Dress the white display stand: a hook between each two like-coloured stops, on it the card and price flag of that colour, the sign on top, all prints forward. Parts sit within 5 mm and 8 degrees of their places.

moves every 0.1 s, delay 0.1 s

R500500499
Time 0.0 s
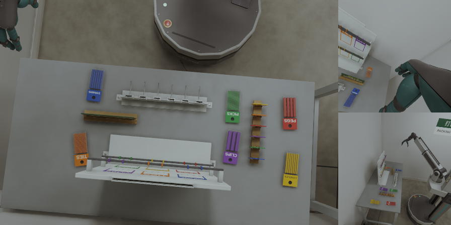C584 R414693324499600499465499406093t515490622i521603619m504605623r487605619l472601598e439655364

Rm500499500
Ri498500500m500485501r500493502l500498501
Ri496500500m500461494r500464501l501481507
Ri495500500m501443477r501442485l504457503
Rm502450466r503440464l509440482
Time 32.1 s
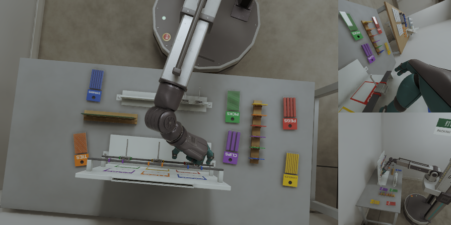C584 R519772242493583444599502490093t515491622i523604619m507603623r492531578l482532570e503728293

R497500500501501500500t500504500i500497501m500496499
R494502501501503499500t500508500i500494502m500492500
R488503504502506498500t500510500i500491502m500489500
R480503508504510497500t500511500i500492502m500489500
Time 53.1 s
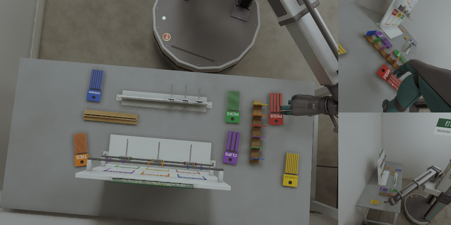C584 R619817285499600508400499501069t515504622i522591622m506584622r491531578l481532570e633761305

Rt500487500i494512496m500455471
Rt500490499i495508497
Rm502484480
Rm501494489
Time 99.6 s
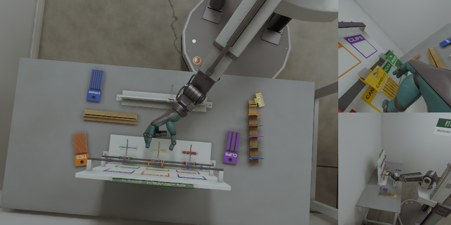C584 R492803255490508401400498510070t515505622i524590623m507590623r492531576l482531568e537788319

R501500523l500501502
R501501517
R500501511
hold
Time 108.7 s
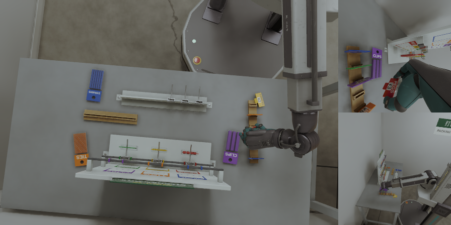C584 R571802264480584550416512447028t515512622i515578623m507532570r492528565l483531557e600747281

R486490493500482496500
R485490493500482496500
R485489493500482497500
R486489494500483497500
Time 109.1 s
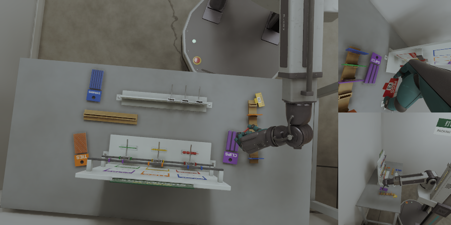C584 R565797261472586543435516426028t515512622i515578623m507532570r492528565l483531557e593742286

R486490494500482496500
R486490494500482496500
R486490494501482497500
R487490494501482497500
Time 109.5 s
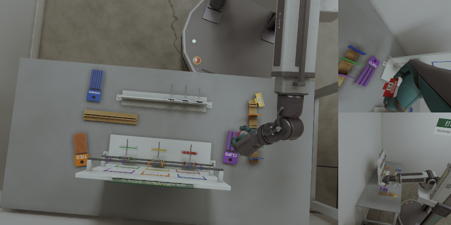C584 R559792258466587535459520411028t515512622i515578623m507532570r492528565l483531557e585737291

R487489494500482497500
R487490494500483497500
R487490494500482497500
R487490494500482498500
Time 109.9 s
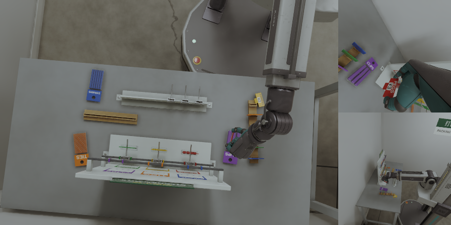C584 R553788255461588526485522404028t515512622i515578623m507532570r492528565l483531557e576732294

R486490495500482498500t499512498m500501499r499501498
R486490495500482498500
R486490495499482499500
R486491496498482499500
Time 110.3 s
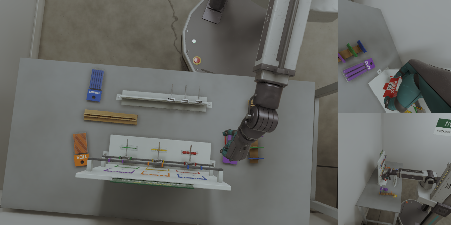C584 R548783252457589515512522403028t514512622i515578623m507532570r492529564l483531557e567728295

R485492497498482499500
R485492497498481500500
R485492497497481500500
R485493498497482500500t501512498
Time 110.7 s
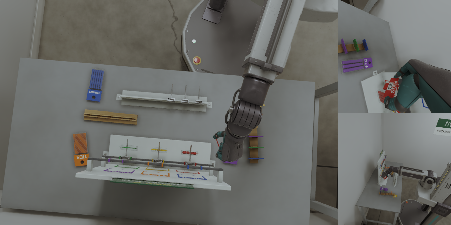C584 R541779251455589499539519410028t514512622i515578623m507533570r492529564l483531557e557726298

R485494499497482500500
R486495499496482500500
R486495498496482500500
R486495498496482500500
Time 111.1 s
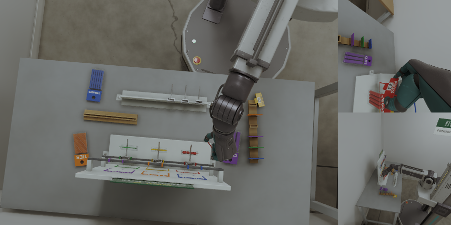C584 R535776250458589482562514423028t514512622i515578623m507533570r492529564l483531557e546725300

R486495497495483500500
R486495496495483499500
R487495494495482499500
R487494493495482500500
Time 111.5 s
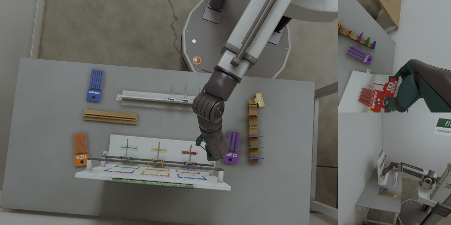C584 R531774248464587467578510439028t514512622i515578623m507533570r492529564l483531557e538725300

R486494493495483499500
R486494492496483498500t502512498
R485494491496482498500
R485494491496482498500
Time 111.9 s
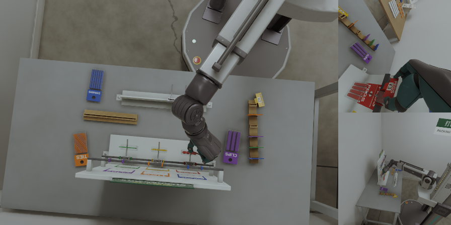C584 R525771245476585453592505461028t515512622i515578623m507533570r492529564l483531557e525724296

R485496491496484498500
R486498491496485498500
R488502491497488498500
R493505492499493499500
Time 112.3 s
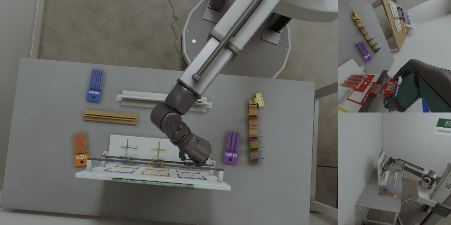C584 R519769240493581442599500488028t516512622i515578623m507533570r492529564l483531557e509726287

R496506495500497500500
hold
hold
R500500499
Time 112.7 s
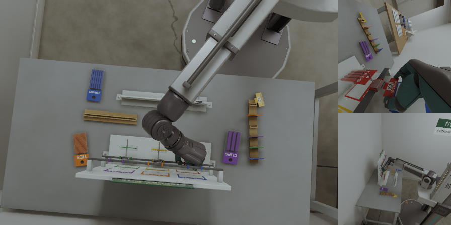C584 R518771238496581442600500493028t516512622i515578623m507533570r492529564l483531557e508727286

hold
hold
hold
R500500500501500501500
R500502500
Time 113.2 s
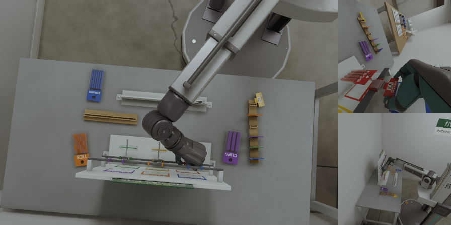C584 R518771238495581442600501493028t516512622i515578623m507533570r492529564l483531557e508727285

R500505499501499501500
R500506499
R500505499
Rt499512498
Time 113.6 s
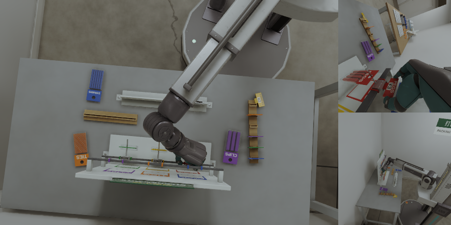C584 R518773238495582443600502494028t516512622i515578623m507533570r492529564l483531557e508728285

hold
hold
R499502500500499500500
R499504500499498500500
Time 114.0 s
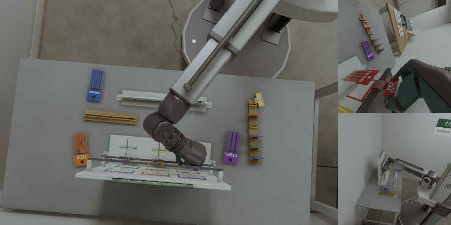C584 R518774238495582443600502494028t514512622i515578623m507533570r492529564l483531557e508729285

R499504500498497500500
R500504501t501509499i501489499r500500499
R500503501500499500500t500503500i500496500
R499501500500499500500t500499500i500501500r499500500
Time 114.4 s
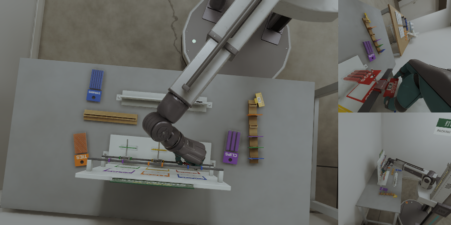C584 R518775238497581441600502497028t515512622i515578623m507533570r492529564l483531557e508730285

Rr499500500
Rt500499500r500500499
Rt500499500i500501500r500500499
Rt500497500i500503500
Rt500494499i500508499m500500505r500500503l500500503
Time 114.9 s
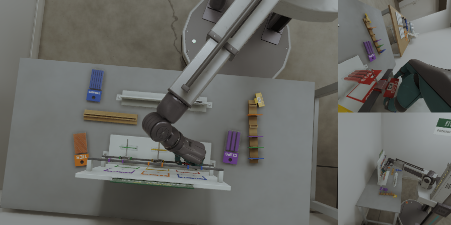C584 R518775238497581441600502498032t514510622i515581623m507533570r492529564l483531557e507730285

Rt500496499m500501511r500499505l500500505
Rm500502511r500502509l500501510
Rm500503510l500501506
Rt501501500m500503507r500501504
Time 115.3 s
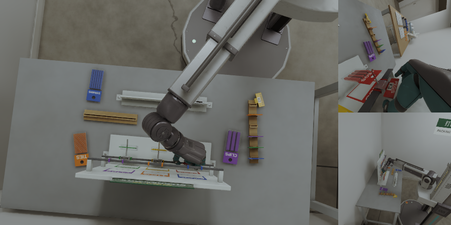C584 R518775238497581441600502498040t514506622i515588622m507534580r492529572l482531564e507730285

Rr499501503l500501502
Rr499501504l500501505
Rl500501505
hold
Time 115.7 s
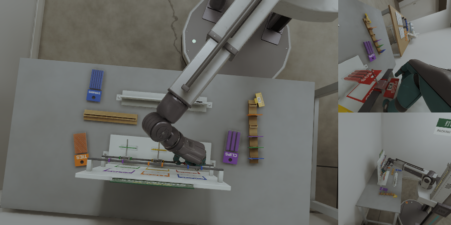C584 R518775238497581441600502498041t515506622i515588622m507536586r491531577l482532568e507730285

Rm500500501
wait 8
R500496505
R501493510
R503491513501503500500
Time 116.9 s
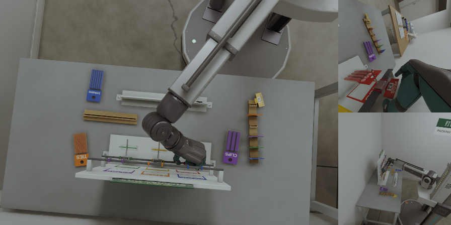C584 R518774240497581441600502498041t515507622i515588622m507536587r491531578l482532570e508729287

R505492513502507501500
R509495511503511502500
R511499507504514502500
R512501505505516502500
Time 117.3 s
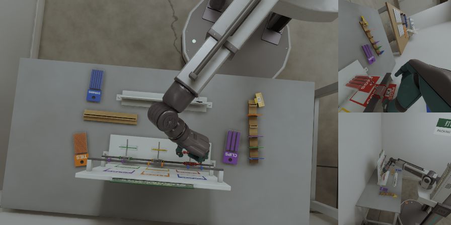C584 R521771245488582445599504485041t515507622i515588622m507536587r491531578l482532570e516725294

R512502504506518502500
R512504504505518502500
R512504503505517502500
R511504503505518502500
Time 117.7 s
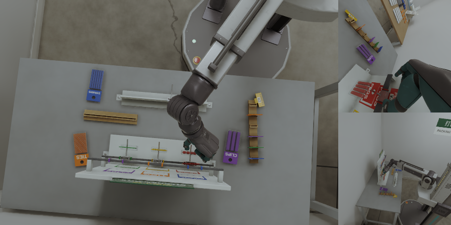C584 R526773248473586457591509460041t515507622i515588622m507536587r491531578l482532570e529724298

R511504503505518502500
R511505504506517501500
R511505503506517501500
R511506503505518501500
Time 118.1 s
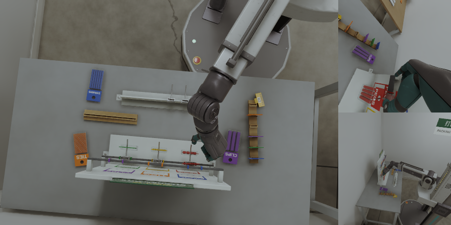C584 R531775250462588473577515438041t515507622i515588622m507536587r491531578l482532570e540724299

R512506503505518501500
R512506503505518501500
R512506502504518501500
R512506503504518501500
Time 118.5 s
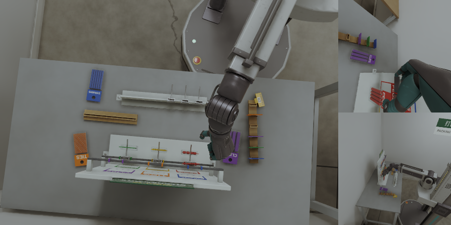C584 R536778252455589491557521421041t515507622i515588622m507536587r491531578l482532570e551724298

R512506503504518502500
R512507503503518502500
R513508504503518501500
R513509505503518501500
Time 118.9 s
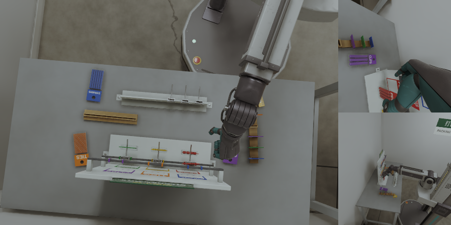C584 R541780254453588509533526409041t515507622i515588622m507536587r491531578l482532570e562726297

R513509506502519502500
R512509506501519502500
R512508506501518502500
R512509507501518502500
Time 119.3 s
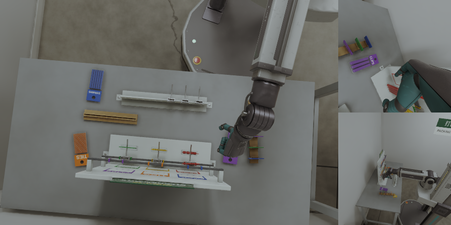C584 R547784257456586524506529404041t515507622i515588622m507536587r491531578l482532570e571729295

R512509508501519502500
R512508509500519503500
R511508510500518503500
R511509510500518503500
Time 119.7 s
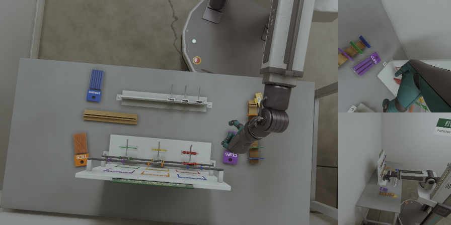C584 R553788262461585536477529407041t515507622i515588622m507536587r491531578l482532570e580733294

R512509510499518504500
R513509511499518504500
R513509512499518504500
R513508513499518504500
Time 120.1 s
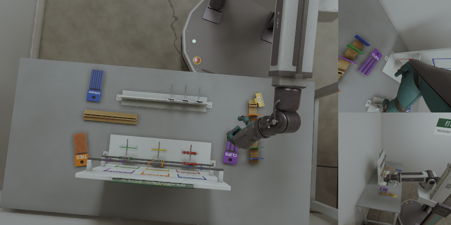C584 R559792267468583545451526417041t515507622i515588622m507536587r491531578l482532570e588737294

R513508514499518504500
R513509514499518504500
R513509514498518504500
R513509515498518504500
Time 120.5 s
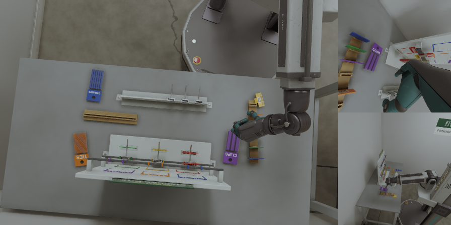C584 R566796274475583550429520433041t515507622i515588622m507536587r491531578l482532570e596742293

R513509515499518504500
R512508514499518504500
R512509514499518504500
R512510514498518504500
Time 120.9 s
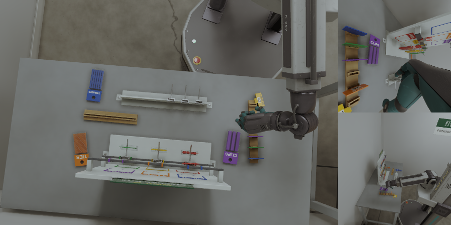C584 R572800281484583553412513454041t515507622i515588622m507536587r491531578l482532570e601746293

R512510514498518504500
R512510514499518504500
R511511513499518504500
R510513512499516504500
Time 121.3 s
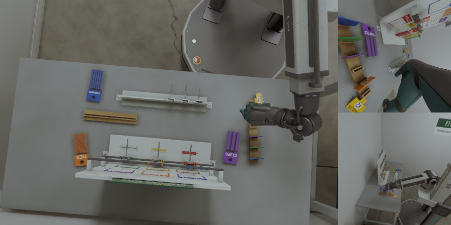C584 R579804287494584554402505480041t515507622i515588622m507536587r491531578l482532570e605752292

R509515511499514504500
R506514507500510502500
R503512503500506501500
R500507501
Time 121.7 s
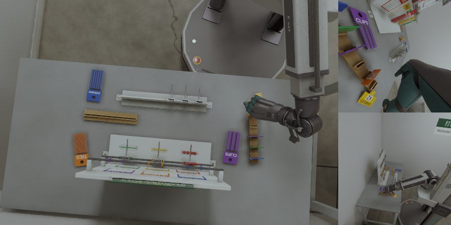C584 R583811291499585553400500499041t515507622i515588622m507536587r491531578l482532570e607758291

hold
hold
hold
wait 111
R499500500502499499500
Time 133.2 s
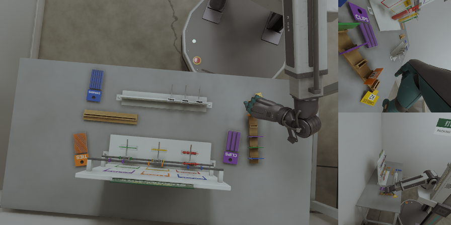C584 R583812291500585553400500500041t515507622i515588622m507536587r491531578l482532570e607758291

R500500501504497497500
R502501502506493495500
R503501503508490494500
R503500503509488494500
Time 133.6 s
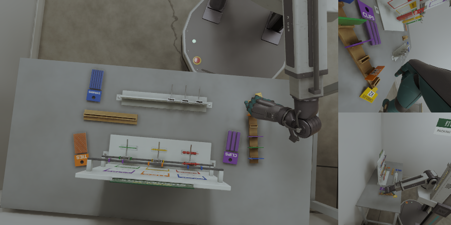C584 R584812293499580560401506490041t515507622i515588622m507536587r491531578l482532570e608759291

R503499503510486494500
R504499503510486493500
R504499503510486493500
R504499502510485494500
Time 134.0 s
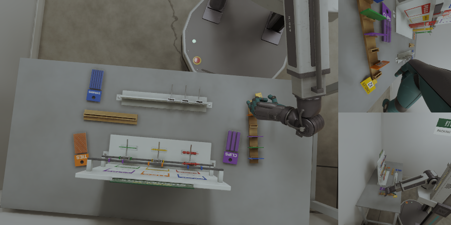C584 R586811295492570571406519471041t515507622i515588622m507536587r491531578l482532570e610759292

R504499502509485494500
R504498502509485494500
R504498502509485495500
R503498501509485495500
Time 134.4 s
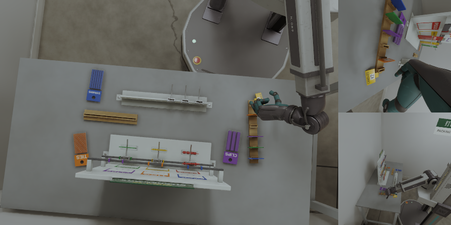C584 R588810296480561577417531454041t515507622i515588622m507536587r491531578l482532570e614759294

R503498501509485495500
R503499500509485495500
R503499500509485494500
R503499500509484494500
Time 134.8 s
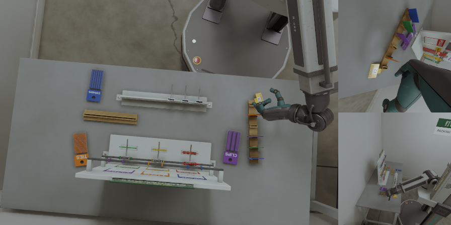C584 R589809296466552578433545441041t515507622i515588622m507536587r491531578l482532570e616758296

R504499500508484495500
R504499500508485495500
R503499500509485495500
R502500500509485495500
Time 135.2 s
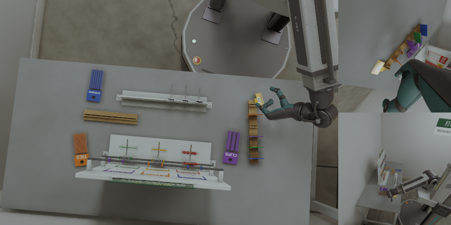C584 R591808296451545575452558434041t515507622i515588622m507536587r491531578l482532570e619758299

R502500499509485494500
R503500499508485494500
R503500499508484495500
R502501499509484495500
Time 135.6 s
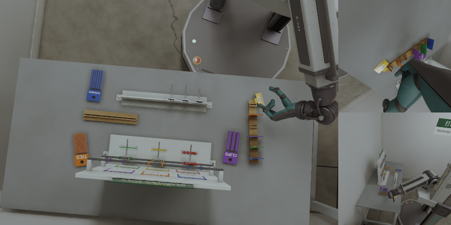C584 R592808296437540566473569433041t515507622i515588622m507536587r491531578l482532570e621757302

R502501498509485494500
R502501498509485494500
R502501498509485495500
R502502497509485495500
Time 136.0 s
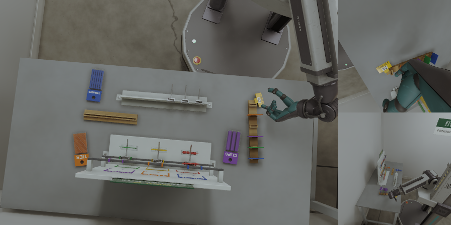C584 R593809295425537555495580440041t515507622i515588622m507536587r491531578l482532570e621757303

R501502497509485494500
R501502497509485494500
R501503497508485494500
R501503497508485494500
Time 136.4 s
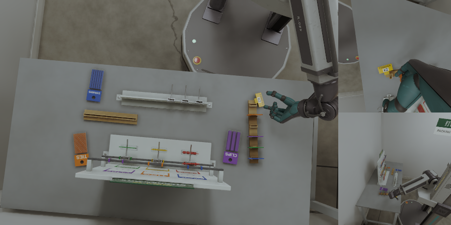C584 R594810293417537541515586452041t515507622i515588622m507536587r491531578l482532570e621756304

R500503497508486495500
R499502497505491497500
R499500499502497498500
hold
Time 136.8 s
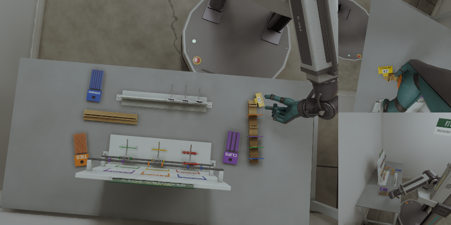C584 R594811292413538532525589462041t515507622i515588622m507536587r491531578l482532570e621756305

hold
hold
R500502498504494498500
R500503497508487496500
R500503497509484495500
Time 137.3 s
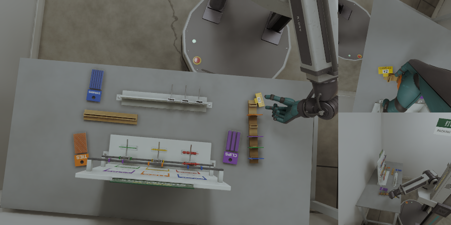C584 R594811291412539528529590467041t515507622i515588622m507536587r491531578l482532570e620756305

R500503497509485494500
R499503497509485495500
R499503497510485495500
R499503499510485495500
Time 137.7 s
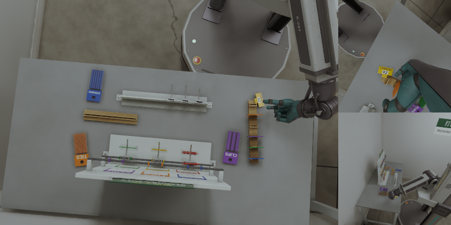C584 R594813290410543512541590488041t515507622i515588622m507536587r491531578l482532570e619756304

R499503499510485495500
R498502500510485495500
R498502501510485496500
R498502502511486496500
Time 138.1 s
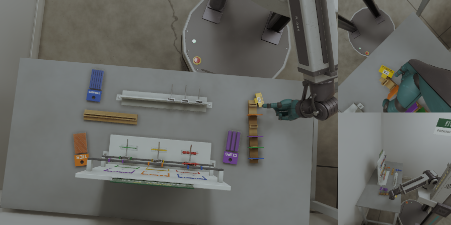C584 R594814289412548498548587513041t515507622i515588622m507536587r491531578l482532570e618756304

R498502503511486496500
R498502504511486496500
R497501505512486497500
R497501505513486497500
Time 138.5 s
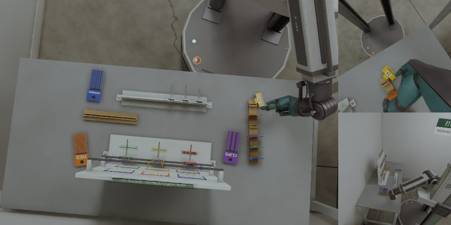C584 R594815290417554488547580538041t515507622i515588622m507536587r491531578l482532570e617757304

R497501505512487497500
R497501506512487497500
R497501506513487497500
R496501506513487497500
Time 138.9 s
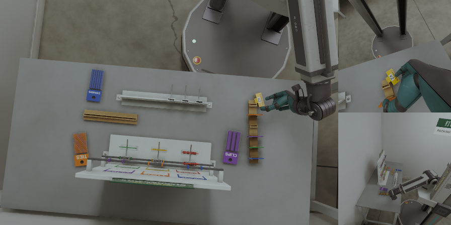C584 R593816293423561482539569561041t515507622i515588622m507536587r491531578l482532570e616758304

R496501506513487497500
R496501505513487498500
R497501505513487498500
R497501504513487498500
